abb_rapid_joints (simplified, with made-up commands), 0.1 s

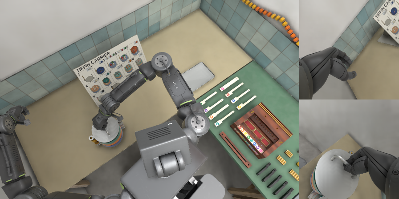R joints 91 27 -103 110 88 -42 0, 411 52 992, -3 -3 -100, 10 99 -3, 0, tips 14 36 104, 21 43 106, 4 38 104, -10 38 102, -21 44 90. L joints 85 47 -67 73 81 -70 -1, 653 273 1130, 0 0 -100, -91 43 0, 24, tips 13 -21 104, 17 -57 105, 4 -58 105, -10 -58 102, -23 -60 92. Torso joints 779. Base. Camera 58 63 2026, 26 -26 -93, -71 -71 0
T_ROB_R: MoveAbsJ [90.9,26.5,-103.3,110.3,88.0,-42.3,-0.4], v10, fine, tool0;
T_ROB_R: g_MoveTo 0.0;
T_ROB_R: Set_thumb [14.4,35.7,104.0];
T_ROB_R: Set_index [21.5,42.8,105.8];
T_ROB_R: Set_middle [4.3,38.1,103.6];
T_ROB_R: Set_ring [-10.1,37.7,101.9];
T_ROB_R: Set_little [-21.4,43.9,90.2];
T_ROB_L: MoveAbsJ [84.5,46.5,-66.8,73.0,81.2,-70.1,-0.8], v10, fine, tool0;
T_ROB_L: g_MoveTo 24.2;
T_ROB_L: Set_thumb [13.2,-20.7,104.1];
T_ROB_L: Set_index [17.4,-57.4,105.4];
T_ROB_L: Set_middle [3.7,-57.5,105.2];
T_ROB_L: Set_ring [-10.3,-58.3,102.1];
T_ROB_L: Set_little [-22.7,-59.8,91.8];
Set_torso [778.6];
Set_base [0.0,0.0,0.0];

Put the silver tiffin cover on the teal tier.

T_ROB_R: MoveAbsJ [90.7,26.6,-103.4,110.3,87.7,-42.2,-0.5], v10, fine, tool0;
T_ROB_R: g_MoveTo 0.5;
T_ROB_R: Set_thumb [14.6,51.1,97.8];
T_ROB_R: Set_index [18.6,34.0,102.2];
T_ROB_R: Set_middle [4.3,36.4,102.6];
T_ROB_R: Set_ring [-10.8,37.7,102.5];
T_ROB_R: Set_little [-20.1,41.5,89.6];
T_ROB_L: g_MoveTo 24.3;
T_ROB_L: Set_thumb [13.1,-20.8,104.1];
T_ROB_L: Set_middle [3.7,-57.6,105.2];
T_ROB_L: Set_ring [-10.4,-58.2,102.3];
T_ROB_L: Set_little [-22.8,-59.2,91.9];
